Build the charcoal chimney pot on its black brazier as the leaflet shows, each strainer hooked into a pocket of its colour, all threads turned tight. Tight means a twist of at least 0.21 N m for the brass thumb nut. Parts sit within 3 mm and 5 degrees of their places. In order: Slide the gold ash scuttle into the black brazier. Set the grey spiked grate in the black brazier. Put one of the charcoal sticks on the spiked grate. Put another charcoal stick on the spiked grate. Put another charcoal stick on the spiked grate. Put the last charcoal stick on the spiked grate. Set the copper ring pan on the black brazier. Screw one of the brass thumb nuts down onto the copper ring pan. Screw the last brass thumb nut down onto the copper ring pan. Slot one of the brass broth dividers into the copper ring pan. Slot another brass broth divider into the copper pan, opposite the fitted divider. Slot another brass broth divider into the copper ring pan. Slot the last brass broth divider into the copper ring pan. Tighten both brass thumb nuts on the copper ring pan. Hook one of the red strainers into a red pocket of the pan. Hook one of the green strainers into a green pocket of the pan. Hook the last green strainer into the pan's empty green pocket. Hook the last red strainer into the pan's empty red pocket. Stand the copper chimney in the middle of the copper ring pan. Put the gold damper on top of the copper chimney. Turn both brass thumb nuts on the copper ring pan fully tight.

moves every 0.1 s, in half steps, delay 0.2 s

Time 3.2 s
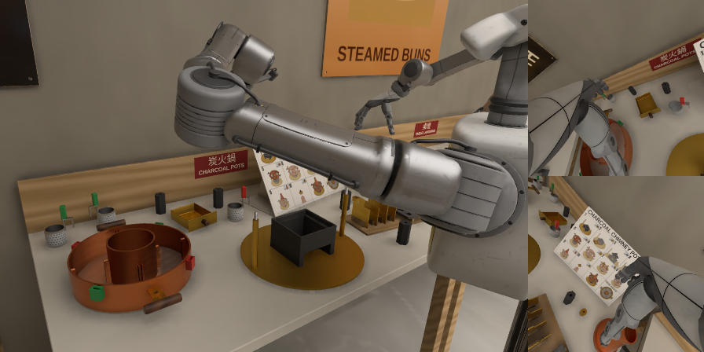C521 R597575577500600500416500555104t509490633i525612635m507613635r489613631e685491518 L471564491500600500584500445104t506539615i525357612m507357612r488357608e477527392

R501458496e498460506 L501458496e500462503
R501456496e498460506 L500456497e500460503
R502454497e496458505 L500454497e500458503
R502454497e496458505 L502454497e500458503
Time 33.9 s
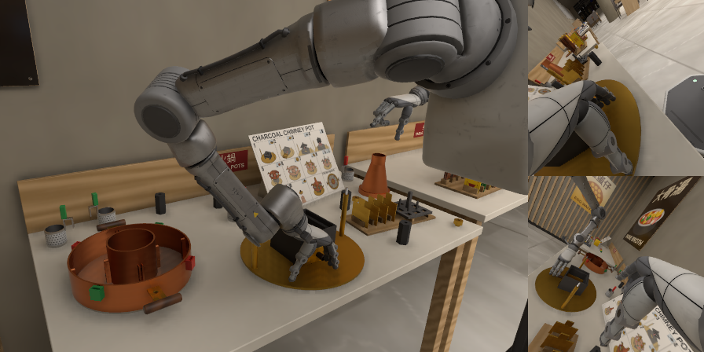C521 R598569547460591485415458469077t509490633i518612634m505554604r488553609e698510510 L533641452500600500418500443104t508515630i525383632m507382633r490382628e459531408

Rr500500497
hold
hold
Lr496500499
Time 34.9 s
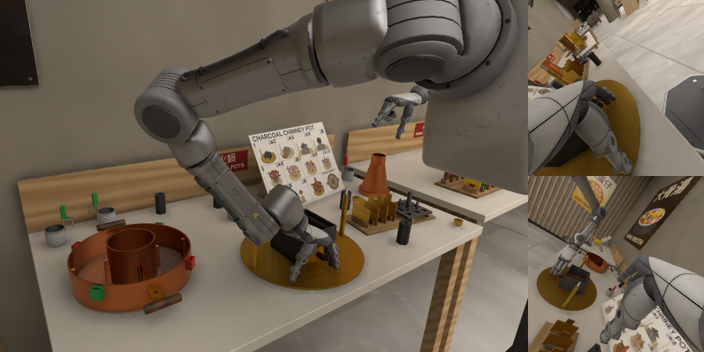C521 R600567548462591486414460469065t509495634i517605636m506547580r489543571e699508509 L533641452500600500418500443104t508515630i525383632m507382633r488382628e459531408

R582544528508494481500t502510500i500490500 L503464490501498498500r502500501
R573560527508494481500t502511500i500490500 L495436496504496495500r503500500
R561572522509494479500t502511500i500489500 L488414496505494494500
R549584515509494479500t502510500i500489500 L479398494506494492500r502500500
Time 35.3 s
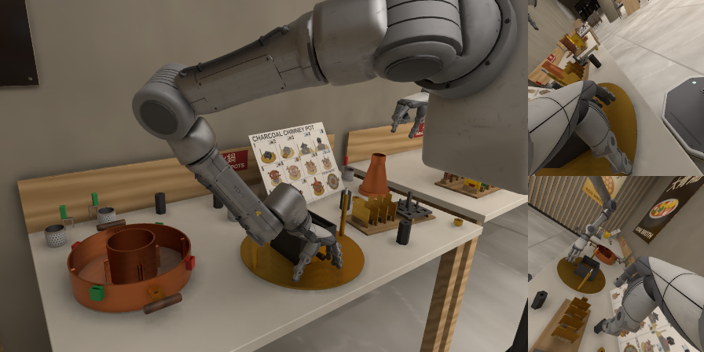C521 R616572554474596489411472463046t511507634i516590636m506547580r489543571e701505508 L535638450500600500419500442104t508515630i525383632m507382633r485382628e458528408

R540590511509494479500t502509500i500489500 L471394492507492491500
R529594508510494480500t501508500i499494500 L462394493507492491500
R519594505510494480500t501507500i499495499 L455396493507492491500
R510586500509494485500i500498499 L448400492507492491500
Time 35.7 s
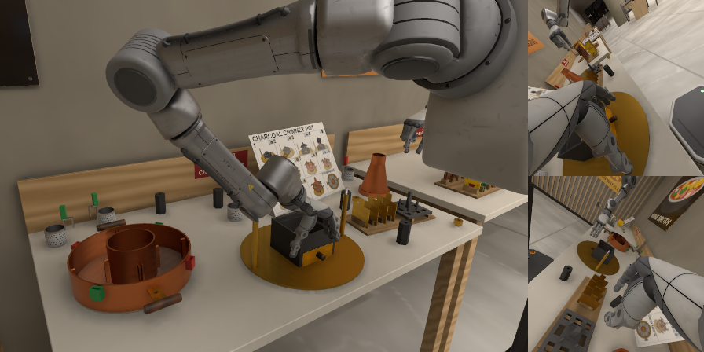C521 R628590559488599494410486458027t514520634i517577636m506547580r489543571e698511510 L531618450505600505422507438104t508515630i525383632m507382633r489382628e450515399

R504570498506496489500t500507499i501488498m500500499r500500499 L436406491507492491500
R502548497505498494500t500499500i500500501m500500501r500501500 L426414491507492491500
R501528496t500501501i499500501 L421420491507492491500
R500514497t500505499i500497499m500500501 L416424490507492491500e502476390
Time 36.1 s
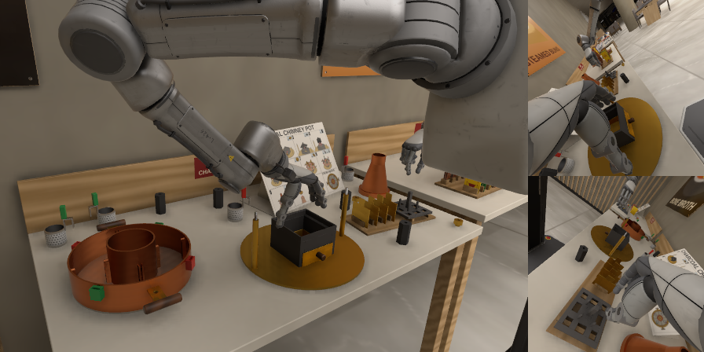C521 R632608560499600499411498454016t515527634i517571635m507547580r489543571e693519512 L520597449511599511426515434104t508515630i525383632m507382633r489382629e445501379

R500504497t502519495i503482494m500500497r500500497 L410430488507490491500e510486396
R500500497t500502500i500502500m500500499r500499500 L403438488507490491500e514490407
L399446490508492493500
Ri498512503 L395454489508492493500
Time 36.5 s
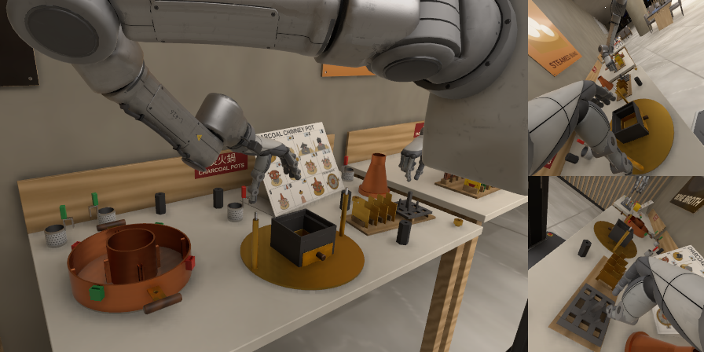C521 R632613560500600500411500454006t516533633i517564634m507547580r489544571e692522512 L503580448517597517432524431104t508515630i525383632m507382633r489382629e445495355

Rm500500501 L392458489509490492500
L390468488509490492500
L387478488508490493500
L389486490509492495500
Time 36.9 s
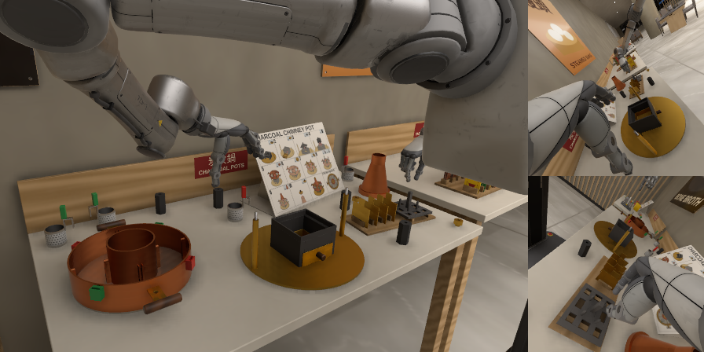C521 R632613560500600500411500454013t515530634i517571635m507547580r489543571e692522512 L482570446521595524438532428104t508515630i525383632m507382633r489382629e449492341

L392490489509492495500
L411500491506492495500
L439514493505494496500
L469518494504496498500
